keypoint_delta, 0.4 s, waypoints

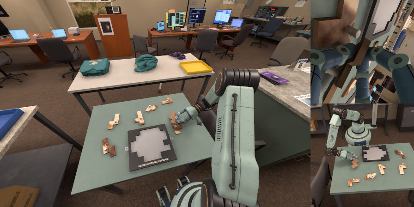R 156 610 423, -82 50 -28, -55 -83 10, 4, tips 0 -17 146, 5 4 146, -6 4 146. Base. Camera 663, 0 71 70, 100 0 0

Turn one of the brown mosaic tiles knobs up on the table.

R506426516493490495489485509t500516492i482488486m519489487 B500500500
